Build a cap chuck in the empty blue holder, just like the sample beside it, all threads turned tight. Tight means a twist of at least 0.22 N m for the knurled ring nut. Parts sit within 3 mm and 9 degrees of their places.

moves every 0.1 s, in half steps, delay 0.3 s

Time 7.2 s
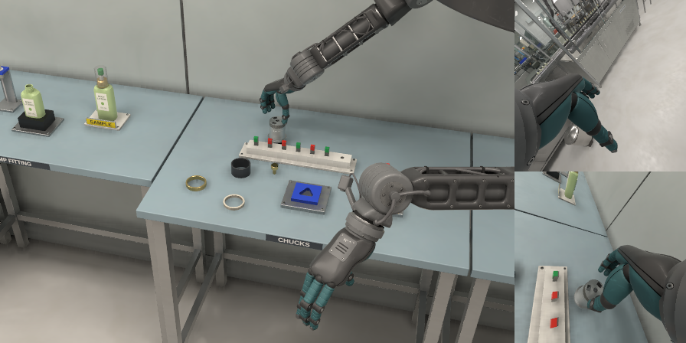C538 R517772662500600499435500576064t515508625i521586625m504586625r488587622e604666649 L531723442500600500575500566096t515512623i521394624m504394625r487393622e640676471

R500526500502500499500
R500520500
hold
hold
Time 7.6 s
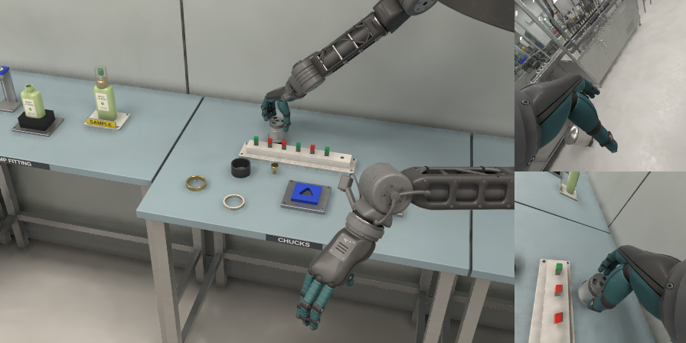C538 R518779662500600500435500576064t515508625i521586625m504586625r488587622e602669646 L531723442500600500575500566096t515512623i521394624m504394625r487393622e640676471

hold
Rt500504500i500495500m500495500r500495500
hold
Ri500495500m500495500r500495500
Rt500504500i500495500m500495500r500495500
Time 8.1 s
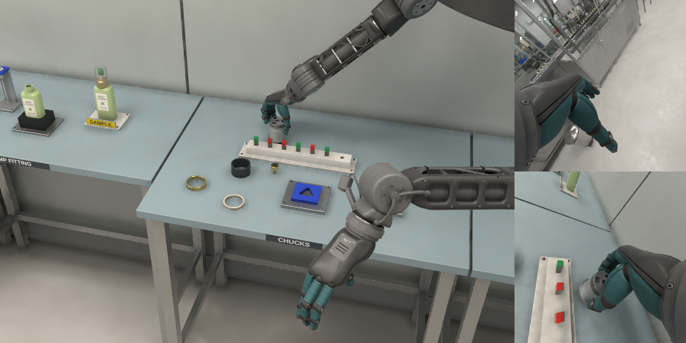C538 R518781662500600500435500576064t515508625i521586625m504586625r488587622e601670644 L531723442500600500575500566096t515512623i521394624m504394625r487393622e640676471

Ri500495500m500495500r500495500
Rt500504500i500495500m500495500r500495500
Rt500504500i500495500m500495500r500495500
Rt500504500i500495500m500495500r500495500
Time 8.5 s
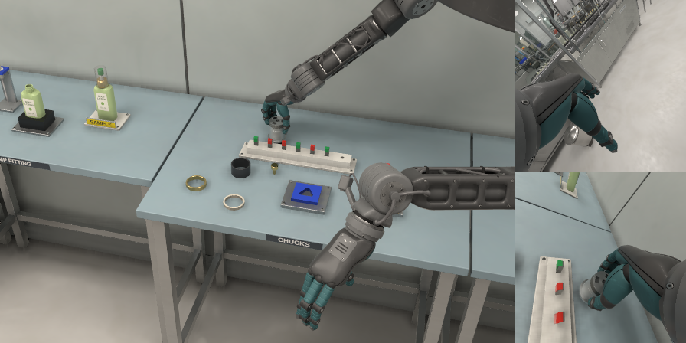C538 R518781661500600500435500576054t515512625i521580625m504580625r488581622e601670644 L531723442500600500575500566096t515512623i521394624m504394625r487393622e640676471

Rt500504500i500495500m500499500r500495500
Rt500507499i500497500m500498499r500495500
Rt501521496i500491498m500495498
Rt502533491i499483496m500490497
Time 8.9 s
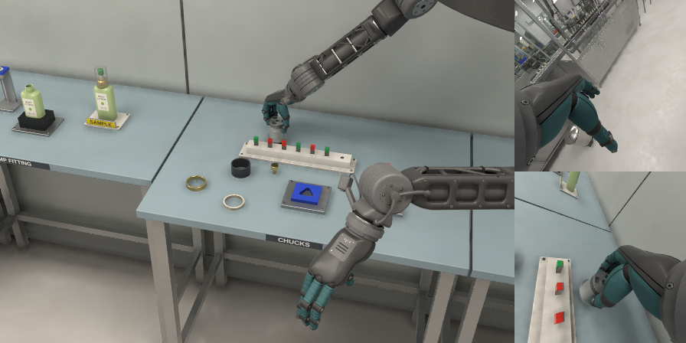C538 R518780662500600500435500576044t515516625i521575625m504575626r488575622e601670644 L531723442500600500575500566096t515512623i521394624m504394625r487393622e640676471

R500494500t503535489i499481495m500489497
R498480501500502500500t503535488i499479494m500487496r500497500
R499458498497506499500t503535489i499478494m501486496e514478520
R502438489497510499500e516462537
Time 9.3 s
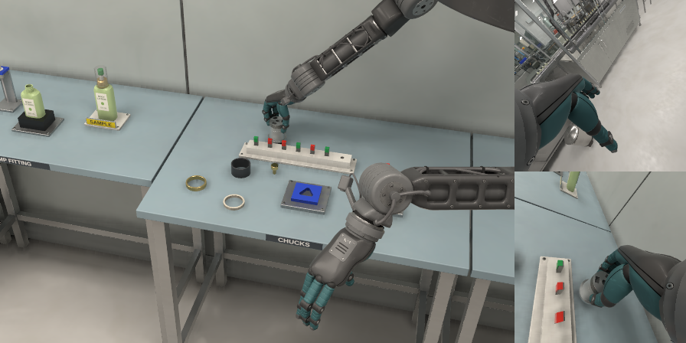C538 R518781661500600500435500576041t515518624i521574625m504575625r488570622e601670644 L531723442500600500575500566096t515512623i521394624m504394625r487393622e640676471

R508428465497514499500e522464530
R515432434497520499500e526476516
R524446409495524498500e517488506
R528460397493528498500e506500498
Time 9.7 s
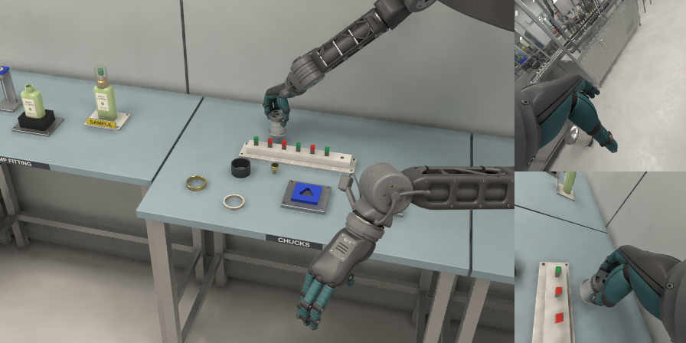C538 R518773660501600499438501578040t516519624i521574625m504574625r488567622e604666649 L531723442500600500575500566096t515512623i521394624m504394625r487393622e640676471

R528474390493530498500e494510491
R528486386493530498500e482520486
R529494388493530498500e480528476
R532502389494532500500e475534469
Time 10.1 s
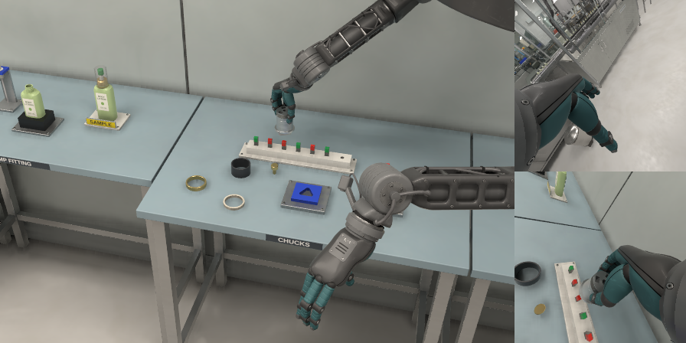C538 R523761643501600496452504588040t516519624i521574625m504574625r488567622e608663650 L531723442500600500575500566096t515512623i521394624m504394625r487393622e640676471

R532514389494530500500e468538467
R529524392494526500500e465540460
R524534407496522500500e463536461
R521544427496518500500e466530462
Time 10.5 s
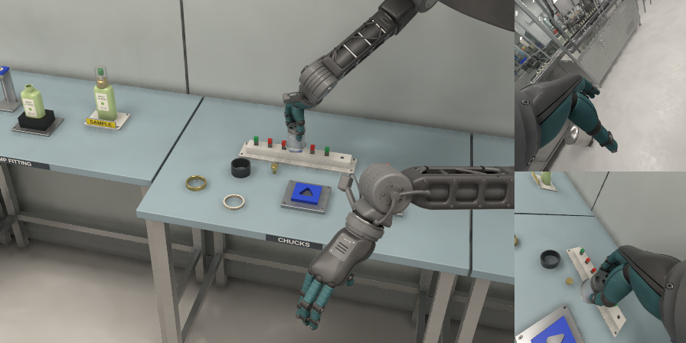C538 R530759618500600491474509596040t516519624i521574625m504574625r488567622e604668645 L531723442500600500575500566096t515512623i521394624m504394625r487393622e640676471

R513546456496512500500e471522470
R506540478497508499500e476514483
R500524494e480506497
R498508501
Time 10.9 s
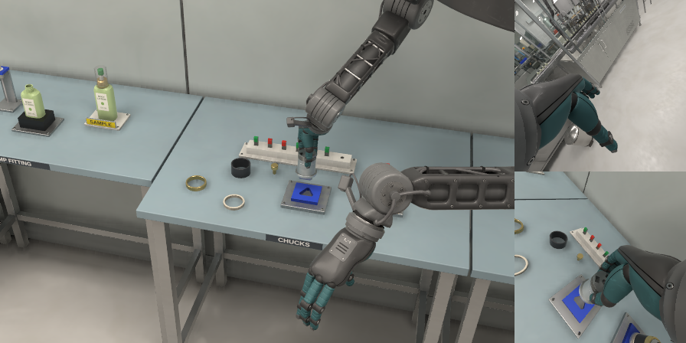C538 R535766598497599488491512599040t516519624i521574625m504574625r488567622e597676637 L531723442500600500575500566096t515512623i521394624m504394625r487393622e640676471

hold
hold
Rt501534489
hold
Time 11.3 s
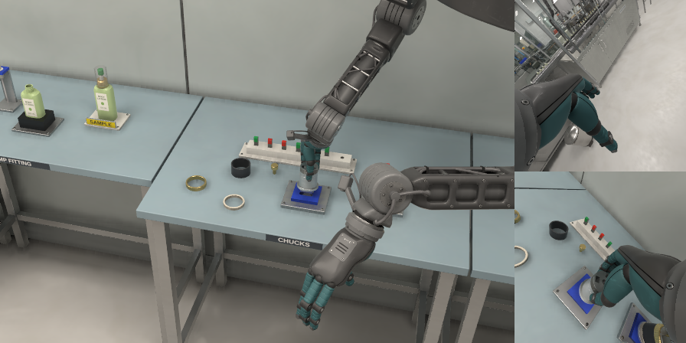C538 R536772595497599487494513599040t516519624i521574625m504574625r488567622e593678635 L531723442500600500575500566096t515512623i521394624m504394625r487393622e640676471

R500500500
R497504499501498502500
R497508499501494502500
R498508501
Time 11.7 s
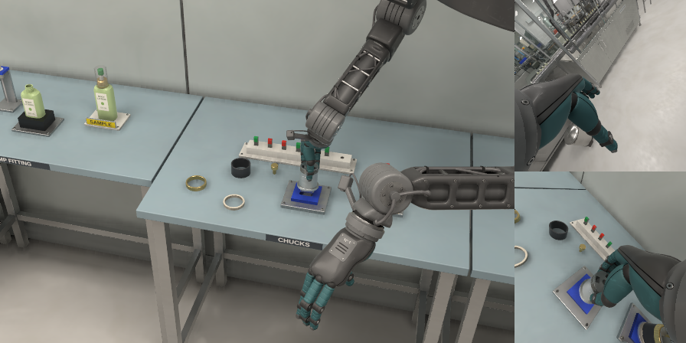C538 R536772595497599487494513599040t515519624i521574625m504575625r488567622e593678635 L531723442500600500575500566096t515512623i521394624m504394625r487393622e640676471

R501508502
R501504504
R502502506
R498502501508500499500
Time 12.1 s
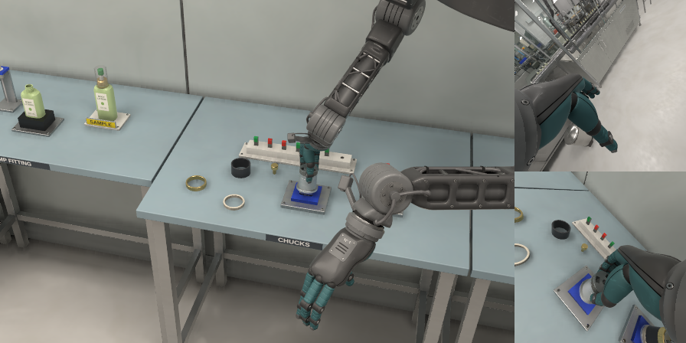C538 R536774596497599487491513599040t515519624i521574625m504575625r488567622e592678635 L531723442500600500575500566096t515512623i521394624m504394625r487393622e640676471

R497506493516500496500
R497510488519500495500
R497512488517500495500
hold
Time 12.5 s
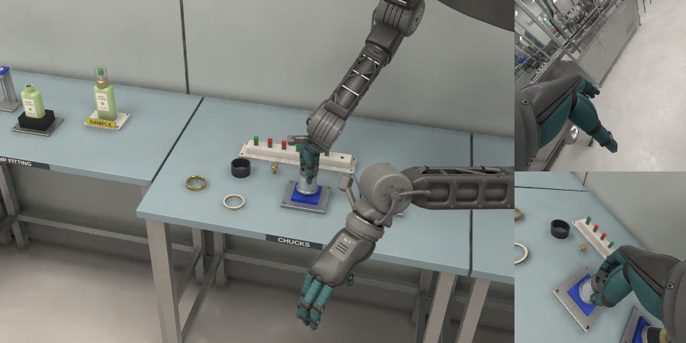C538 R536775595497600491491509599040t515519624i521574625m504575625r488567622e592679634 L531723442500600500575500566096t515512623i521394624m504394625r487393622e640676471

hold
hold
hold
R500502500t502527493i500483496m501490497
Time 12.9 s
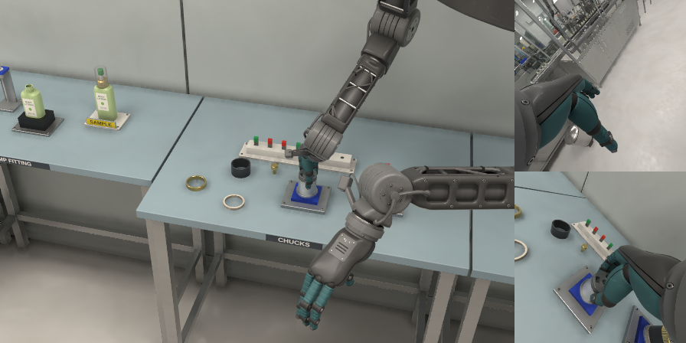C538 R535777594500600500492500600040t515519624i521574625m504574625r488567622e588682627 L531723442500600500575500566096t515512623i521394624m504394625r487393622e640676471

Rt501509498i500494499m500496499
Rt500499500i500501500m500501500r500501500
Rt500497500i499503500m500503500r500504500
Rt500496500i499505500m500505500r500506500
Rt500484500i500517500m500515500r500520500
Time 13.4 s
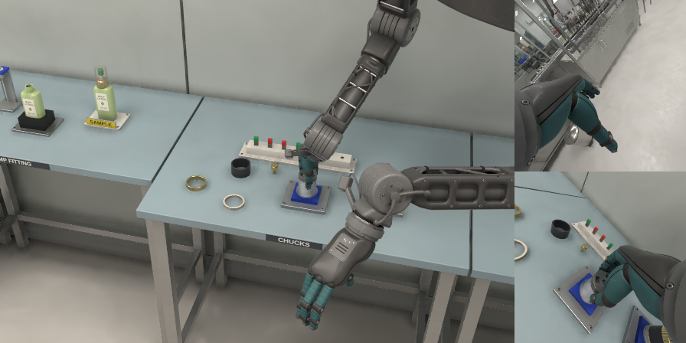C538 R535777594500600500492500600041t515519624i521574625m504575625r488567622e588682627 L531723442500600500575500566096t515512623i521394624m504394625r487393622e640676471

hold
R500498500t500490500i500509500r500514500
Rt500498500m500503500r500507499
Ri500499500
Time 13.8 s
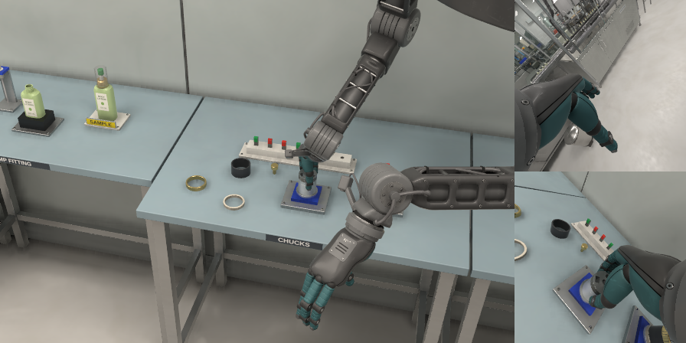C538 R535777594500600500492500600054t515512625i520581626m504581626r488575622e588682627 L531723442500600500575500566096t515512623i521394624m504394625r487393622e640676471

Rt500501500r500502500
hold
R500496500
R500488500
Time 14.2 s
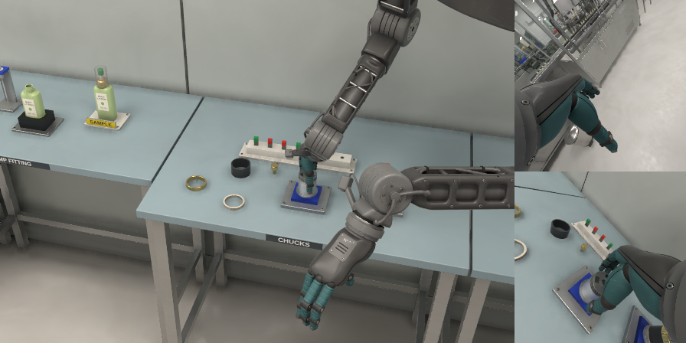C538 R535777594500600500492500600073t515502625i521590626m504591626r488591621e588682627 L531723442500600500575500566096t515512623i521394624m504394625r487393622e640676471

R497478499
R489470498500498500500
R476466499500494500500
R445480496500484500500e461500511
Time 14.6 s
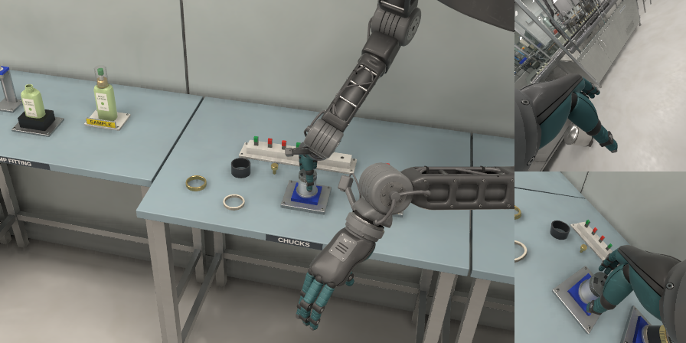C538 R535775594500600500492500600073t515503625i521590626m504591626r488591622e589682628 L531723442500600500575500566096t515512623i521394624m504394625r487393622e640676471

R414500493502474499500
R389516490500466500500
R384528490497458499500
R382536490499456498500
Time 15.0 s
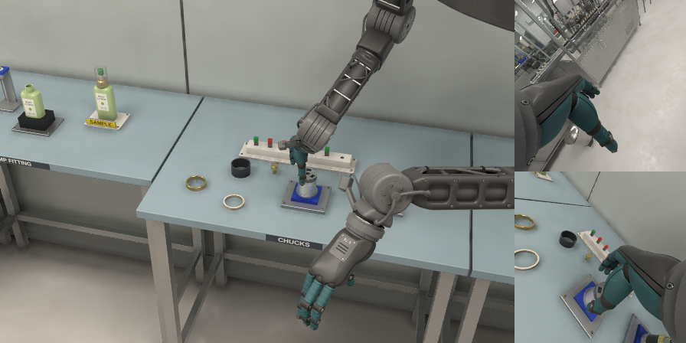C538 R527770593500600500483500599073t515503625i521590626m504591626r488591622e586681630 L531723442500600500575500566096t515512623i521394624m504394625r487393622e640676471

R387540491500458500500
R402542491498464501500
R423542496498472501500
R449538496498484501500
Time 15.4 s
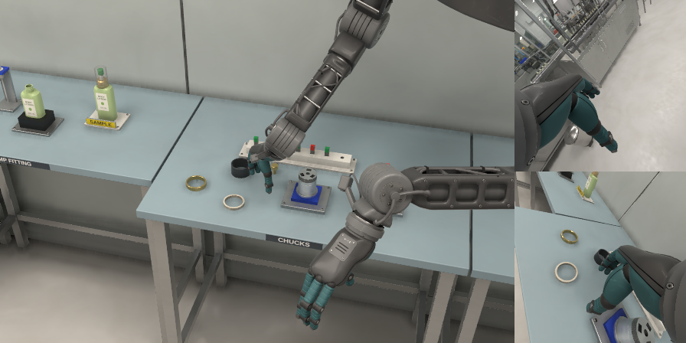C538 R502777591501600500455500589073t515503625i521590626m504591626r488591622e569682626 L531723442500600500575500566096t515512623i521394624m504394625r487393622e640676471

R473530496501492502500
R490518497501496502500
hold
hold
